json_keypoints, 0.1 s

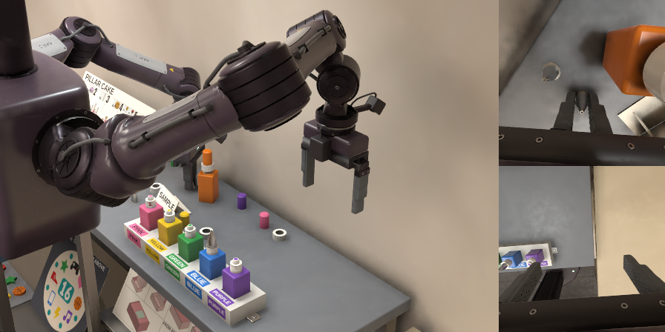R 465 -320 308, 0 0 -100, 0 -100 0, 110. L 590 309 15, 0 0 -100, -83 -56 0, 17. Base. Camera -328 -1072 920, 56 69 -46, 78 -63 0
{"right": {"points": [465.2, -320.4, 427.8, 465.0, -255.5, 307.7, 464.9, -385.5, 307.8]}, "left": {"points": [590.1, 309.2, 135.4, 574.3, 298.9, 15.4, 605.2, 319.6, 15.3]}, "base": [0.0, 0.0, 0.000]}

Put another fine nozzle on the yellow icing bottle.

{"right": {"points": [464.9, -320.4, 427.9, 464.6, -255.5, 307.9, 464.5, -385.5, 307.9]}, "left": {"points": [589.8, 309.3, 142.0, 575.6, 300.2, 22.0, 603.3, 318.7, 21.9]}, "base": [-0.1, 0.2, 0.000]}
